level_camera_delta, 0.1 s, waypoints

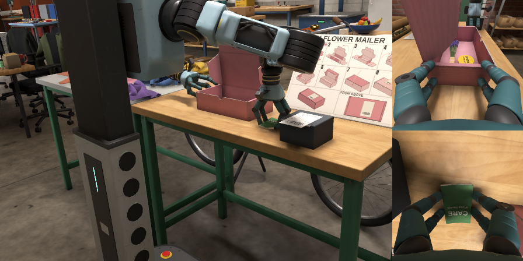R 225 442 1230, 0 100 0, -78 0 63, 50, tips 18 -33 131, 19 32 131, -19 33 131, -19 -33 131. L 14 396 1550, 68 33 -65, -69 0 -72, 81, tips 20 49 131, 19 -48 131, -19 -48 132, -19 48 132. Base. Camera 1282, -3 35 94, 100 7 0

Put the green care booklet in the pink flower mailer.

R500462500500500500485t500508499i500488498m500487498r500512498 L500504500500500500502t499500500i500498500m500500500r500500500 B500499500
